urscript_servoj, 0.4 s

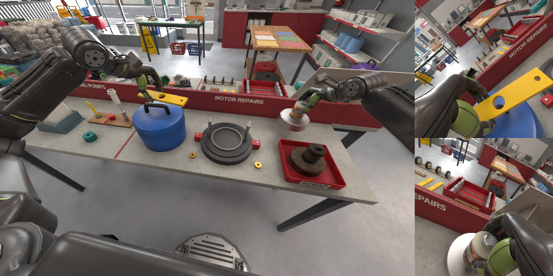R joints 83 48 -74 73 71 -54 35, 676 -291 163, 15 23 -96, 99 -7 13, 47, tips 16 16 124, 21 78 125, 3 79 126, -13 70 122, -28 73 109. L joints 80 66 -54 109 73 -76 31, 520 292 252, 14 -8 -99, -97 16 -15, 34, tips 15 -21 124, 24 -70 126, 7 -71 125, -10 -43 56, -22 -42 51. Torso joints 354. Base. Camera 102 14 521, 66 13 -74, 19 -98 0
servoj([1.4538, 0.8317, -1.2882, 1.2672, 1.2378, -0.9380, 0.6061]) # right
rq_move(130) # right
set_thumb([0.016, 0.016, 0.124]) # right
set_index([0.021, 0.078, 0.125]) # right
set_middle([0.003, 0.079, 0.126]) # right
set_ring([-0.013, 0.070, 0.122]) # right
set_little([-0.028, 0.073, 0.109]) # right
servoj([1.3905, 1.1495, -0.9402, 1.8974, 1.2797, -1.3218, 0.5474]) # left
rq_move(164) # left
set_thumb([0.015, -0.021, 0.124]) # left
set_index([0.024, -0.070, 0.126]) # left
set_middle([0.007, -0.071, 0.125]) # left
set_ring([-0.010, -0.043, 0.056]) # left
set_little([-0.022, -0.042, 0.051]) # left
set_torso([0.354])
set_base([0.000, 0.000, 0.0000])

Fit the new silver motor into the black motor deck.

servoj([1.6063, 0.7911, -1.2683, 1.3508, 1.2573, -1.1231, 0.6861]) # right
rq_move(169) # right
set_thumb([0.020, 0.064, 0.105]) # right
set_index([0.020, 0.049, 0.117]) # right
set_middle([0.005, 0.061, 0.121]) # right
set_ring([-0.012, 0.067, 0.121]) # right
set_little([-0.028, 0.074, 0.109]) # right
servoj([1.3845, 1.1532, -0.9413, 1.9002, 1.2782, -1.3148, 0.5483]) # left
rq_move(204) # left
set_thumb([0.018, -0.049, 0.116]) # left
set_index([0.022, -0.055, 0.122]) # left
set_middle([0.006, -0.058, 0.121]) # left
set_ring([-0.010, -0.043, 0.055]) # left
set_little([-0.021, -0.042, 0.052]) # left
set_torso([0.356])
set_base([0.000, 0.000, 0.0002])
